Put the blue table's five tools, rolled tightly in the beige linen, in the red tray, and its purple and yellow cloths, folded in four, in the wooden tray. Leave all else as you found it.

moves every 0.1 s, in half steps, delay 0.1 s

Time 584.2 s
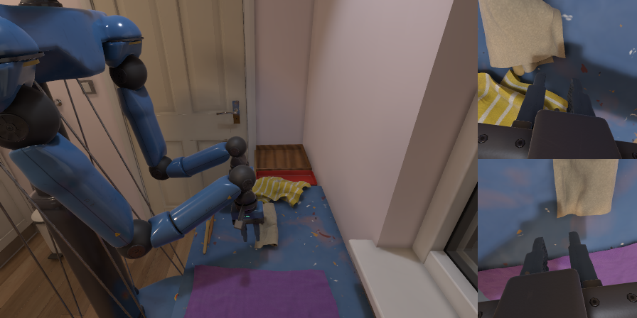C530 R503658391508600500600492495029e429622360 L498661441510600501401510494030e417626455

R512510509500502502500 L492538464499470512500
R512510509500502502500 L493532474499470512500
R512510509500502502500 L495526484498472510500
R510510508500502502500 L496522492498484506500
R508508508 L498518498
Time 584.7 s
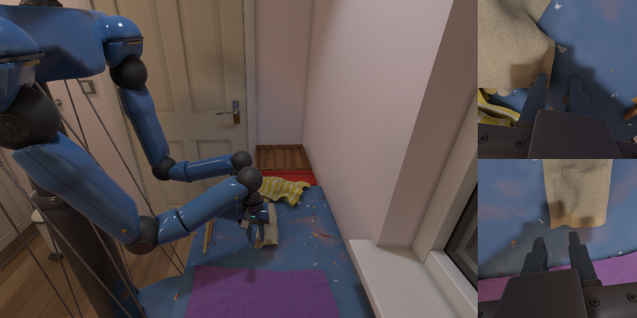C530 R507662394506600499600494493029e432620362 L497671435500600501405500469027e420626453

R508508508500502502500 L500516500
R510508506 L500514500
R508510504502502502500 L500508502
R506510506502502504500 L498506500
R506510506 L496504498
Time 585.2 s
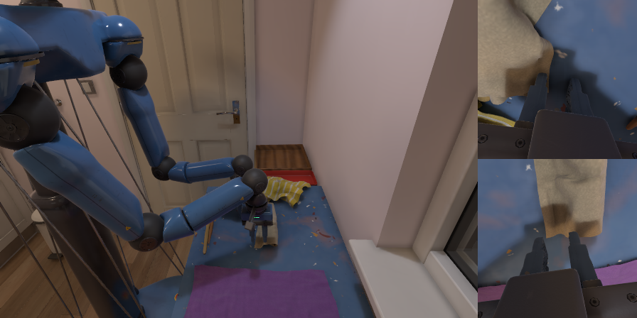C530 R509664395503600500600497492029e435619363 L497673435500600501405500470027e420626453

R508508504500502502500 L490504498
R506508504 L484504497
R504510504500502502497 L480504495
R502510504 L476504493
R502508502500502502500 L476504493
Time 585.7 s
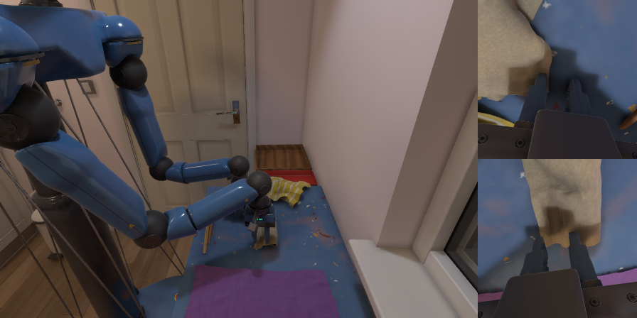C530 R511667396502600500599498490029e437618364 L493673434501600501405501470027e416626454

R502508502 L482504495
R502508502500502502500 L488502497
R502510500 L492498498
R500510500 L498494500
R498512500 L500490500
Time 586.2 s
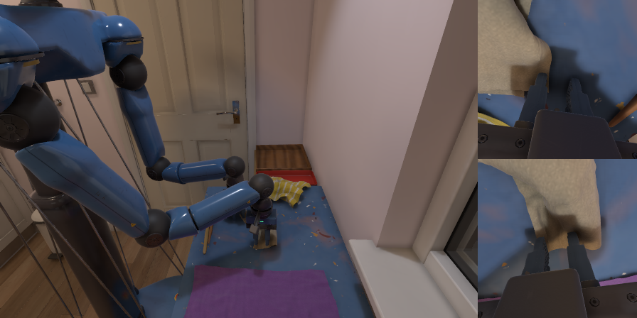C530 R511669397500600500599500489026e438618364 L490673433500600501405500470027e414626454

R498512500 L504488500
R500512500 L510492504
R500512500 L518496505
R500510500 L526498507
R500508500 L530500509
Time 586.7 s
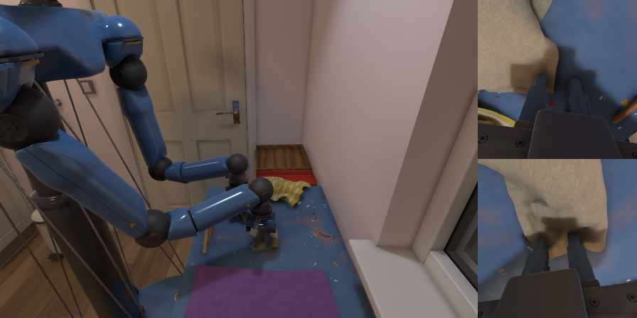C530 R511673397500600500599500489026e438618364 L494671434500600501405500470027e418626454

R500506500 L526500507
L518500505
R500506498 L510502504
R500506498500500500495 L504506502
L500508500
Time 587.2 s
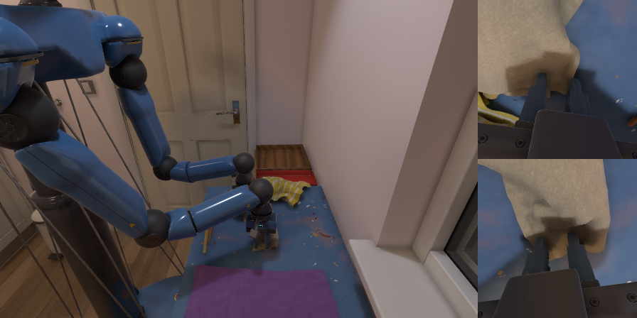C530 R511673397501600500599499489026e438618364 L499672436500600501405500470027e422625453

R500506498500500502493 L500510500
R500506498500500502504 L500510500500500500497
R500506500498500500504 L500506500500500500509
hold
hold
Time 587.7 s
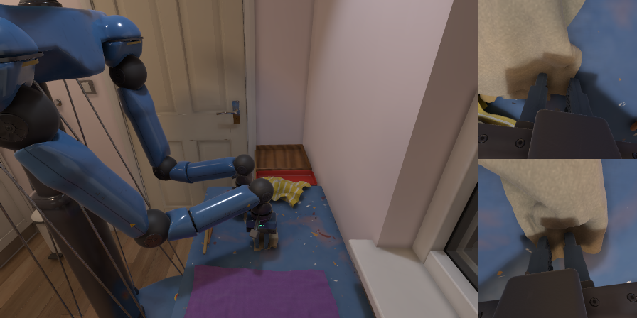C530 R511673397501600500599499489020e438618364 L499673436500600501405500470024e421625453

R498506500500500502504
R498506498500500502505
R498506498500500502508
hold
R498506498500500502497 L500504500500500502495
L502504500
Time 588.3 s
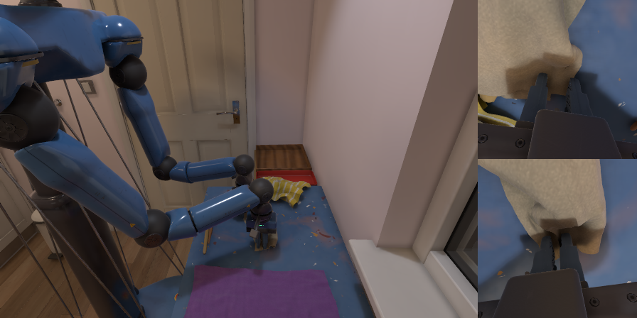C530 R511673397500600500599500489012e438618364 L498673436500600501405500470026e422625453

R498506498498500500496 L502506500500500500493
L504506502
R498506500500500502497 L504504502500500502493
L506504502
L506506502498500500497
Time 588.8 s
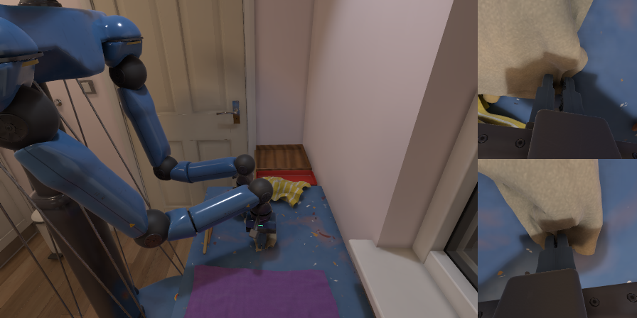C530 R511673397501600500599500489002e438618364 L499673436500600501405500470012e423625453

L508506502
R500506500498500500497 L506504504500500500497
L506506504
R500506498500500502500 L506506502500500502505
R500506498500500502504
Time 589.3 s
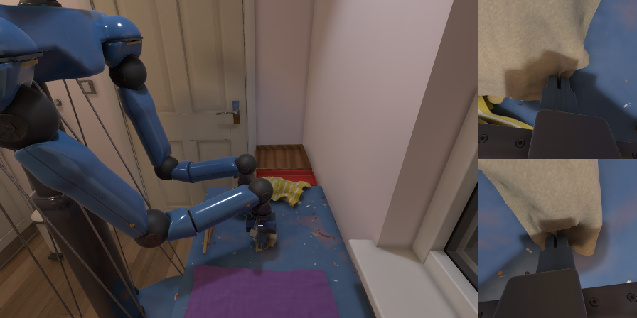C530 R511673397501600500599499489002e438618364 L501673436500600500405500470002e424625453

hold
L502506500500500500497
hold
L500506502500500500497
hold
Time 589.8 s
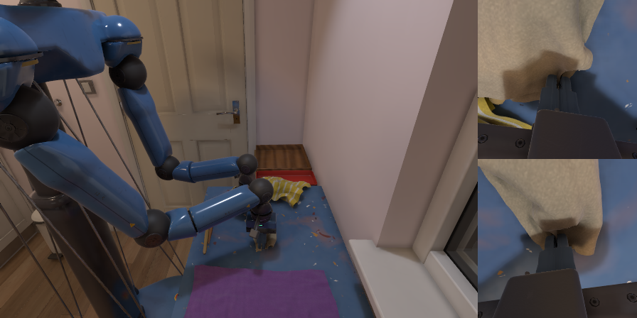C530 R511673397501600500599500489002e438618364 L501673436500600500405500470002e424625453

L500506500
hold
L500506500500500500504
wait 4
R500500500 L500502502
R500494498 L500498502500502502500
R502486498 L502492500
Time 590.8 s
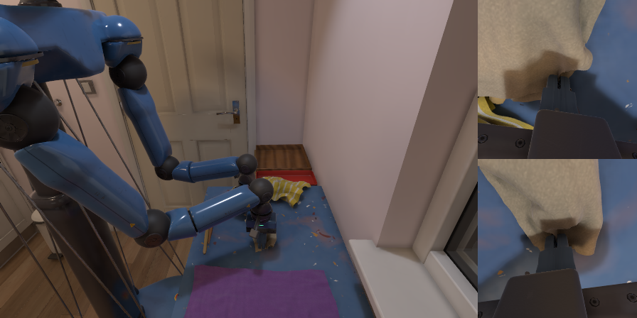C530 R511673397500600500599500489002e438618364 L501673436500600500405500470002e424625453

R502478498 L504486500500502500500
R502472498500498498500 L502482502500504500500
R504468496500498494500 L504478504500504498500
R504464492500498492500 L510472504500510496500
R508464492500498492500 L518466505502516496500
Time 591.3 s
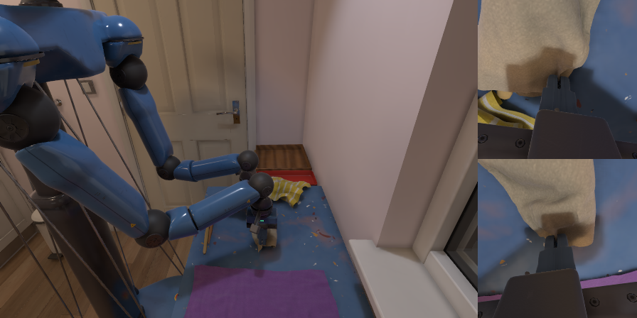C530 R512666396503600500599497490002e437618364 L502668437500600500404501474002e426625453

R514466493500496492500 L524462507502518494500
R518468493498496490500 L530462509502518494500
R524470493498496490500 L530470507502514494500
R526474495500496490500 L530476505502510492500
R518484497 L528480505500508492500
